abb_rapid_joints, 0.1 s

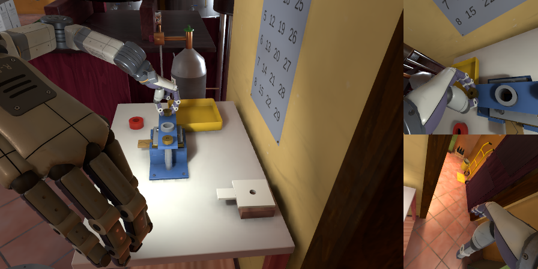R joints 97 13 -57 79 55 -106 52, 624 -36 398, 0 0 -100, 100 0 0, 96, tips 15 -12 123, 21 106 124, 4 106 125, -13 107 122, -28 104 102. L joints 98 108 -104 121 49 -76 77, 370 576 125, 0 0 -100, -53 -85 0, 23, tips 15 -28 124, 24 -65 125, 6 -66 125, -10 -43 56, -22 -42 51. Torso joints 638. Base. Camera 785 -161 598, -30 77 -56, 92 38 3
T_ROB_R: MoveAbsJ [96.7,12.8,-56.8,78.6,54.6,-105.9,51.8], vmax, fine, tool0;
T_ROB_R: g_MoveTo 96.0;
T_ROB_R: Set_thumb [15.0,-12.0,123.1];
T_ROB_R: Set_index [21.1,105.6,124.2];
T_ROB_R: Set_middle [4.0,106.3,125.3];
T_ROB_R: Set_ring [-12.5,106.7,121.6];
T_ROB_R: Set_little [-28.1,104.4,102.2];
T_ROB_L: MoveAbsJ [98.4,107.6,-103.6,121.2,49.2,-76.4,77.3], vmax, fine, tool0;
T_ROB_L: g_MoveTo 22.7;
T_ROB_L: Set_thumb [14.8,-27.7,124.1];
T_ROB_L: Set_index [23.9,-64.7,125.1];
T_ROB_L: Set_middle [5.8,-66.1,124.7];
T_ROB_L: Set_ring [-10.0,-43.1,55.6];
T_ROB_L: Set_little [-22.0,-41.7,50.6];
Set_torso [638.4];
Set_base [0.0,0.0,0.0];

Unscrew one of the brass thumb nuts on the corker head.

T_ROB_L: MoveAbsJ [97.4,97.3,-103.7,117.2,51.4,-97.0,108.2], vmax, fine, tool0;
T_ROB_L: g_MoveTo 7.7;
T_ROB_L: Set_thumb [17.8,-57.2,113.0];
T_ROB_L: Set_index [21.9,-49.8,120.1];
T_ROB_L: Set_middle [5.9,-52.1,119.2];
T_ROB_L: Set_ring [-10.4,-42.7,55.8];
T_ROB_L: Set_little [-21.5,-41.5,50.7];
Set_base [0.1,0.0,0.0];
